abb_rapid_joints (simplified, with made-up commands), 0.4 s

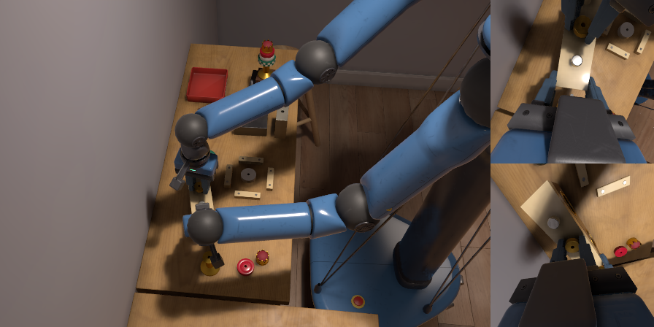R joints -31 47 38 0 -85 132, 599 94 121, 0 1 -100, -98 20 0, 27. L joints 10 20 74 32 -92 -85, 580 182 97, 12 -52 -85, -98 -22 0, 55. Torso joints 744. Base. Camera 450 777 1204, 3 -57 -82, -100 -5 0
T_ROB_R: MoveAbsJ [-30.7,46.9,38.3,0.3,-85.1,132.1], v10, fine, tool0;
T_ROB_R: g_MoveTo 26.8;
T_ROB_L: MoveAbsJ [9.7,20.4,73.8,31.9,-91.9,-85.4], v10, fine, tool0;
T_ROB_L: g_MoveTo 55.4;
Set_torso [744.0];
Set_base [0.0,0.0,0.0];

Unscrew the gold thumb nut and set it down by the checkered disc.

T_ROB_R: MoveAbsJ [-30.8,47.0,38.2,0.2,-85.1,85.2], v10, fine, tool0;
T_ROB_R: g_MoveTo 0.0;
T_ROB_L: MoveAbsJ [9.8,20.3,73.9,32.1,-91.9,-85.5], v10, fine, tool0;
T_ROB_L: g_MoveTo 45.7;
